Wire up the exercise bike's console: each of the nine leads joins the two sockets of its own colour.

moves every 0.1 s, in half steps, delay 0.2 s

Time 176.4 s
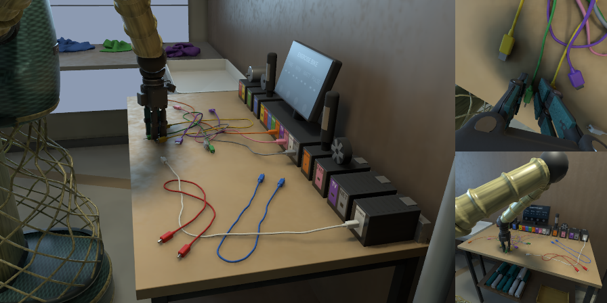C526 R446627548500600500557500418023e437490459

hold
R500500500500500500477
hold
hold
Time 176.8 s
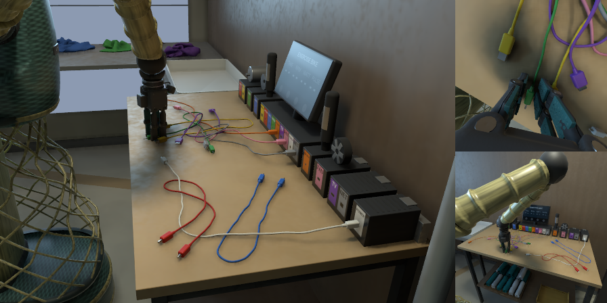C526 R446627548500600500557500418019e437490459

hold
hold
hold
R501484502500498500500
R505466505500494500500
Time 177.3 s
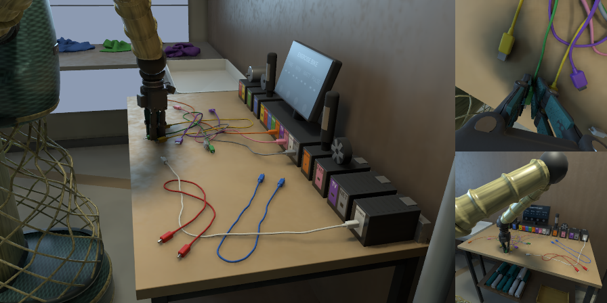C526 R446627548500600500557500418012e437490459

R511444520500480500500e483470502
R523432537500462500500e490470516
R537432555498448501500e505474530
R549440566499442502500
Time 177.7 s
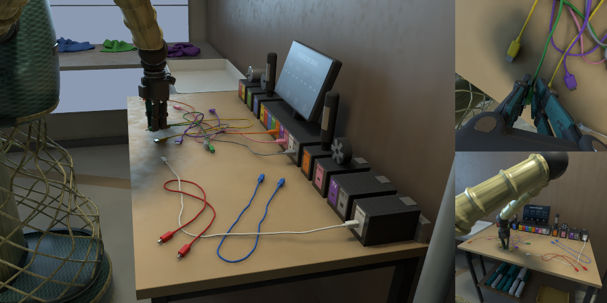C526 R450615553500600500573500431012e434484460

R556448572500438500500
R557452575502436501500e525498546
R557456575502436501500e528508542
R560458573502436501500e530512545
